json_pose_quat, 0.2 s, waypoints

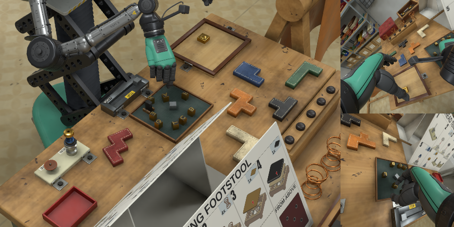R 533 -227 61, 0 0 -100, 82 -57 -1, 16, tips 15 25 124, 15 68 126, 7 44 74, -10 40 66, -21 40 59. L 495 -48 240, 0 0 -100, -100 0 0, 96, tips 15 12 123, 21 -106 124, 4 -106 125, -13 -107 122, -28 -104 102. Camera 1206 -1244 1175, -38 59 -72, 83 56 2
{"right": {"position": [0.533, -0.227, 0.061], "rotation": [0.002, -0.887, -0.462, 0.001], "gripper": 0.016, "thumb": [0.015, 0.025, 0.124], "index": [0.015, 0.068, 0.126], "middle": [0.007, 0.044, 0.074], "ring": [-0.010, 0.040, 0.066], "little": [-0.021, 0.040, 0.059]}, "left": {"position": [0.495, -0.048, 0.240], "rotation": [0.000, -0.707, 0.707, 0.000], "gripper": 0.096, "thumb": [0.015, 0.012, 0.123], "index": [0.021, -0.106, 0.124], "middle": [0.004, -0.106, 0.125], "ring": [-0.013, -0.107, 0.122], "little": [-0.028, -0.104, 0.102]}}

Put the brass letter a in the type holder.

{"right": {"position": [0.535, -0.230, 0.061], "rotation": [0.002, -0.891, -0.455, 0.001], "thumb": [0.015, 0.026, 0.124], "index": [0.015, 0.067, 0.125], "middle": [0.006, 0.043, 0.074]}, "left": {"position": [0.495, -0.047, 0.240]}}
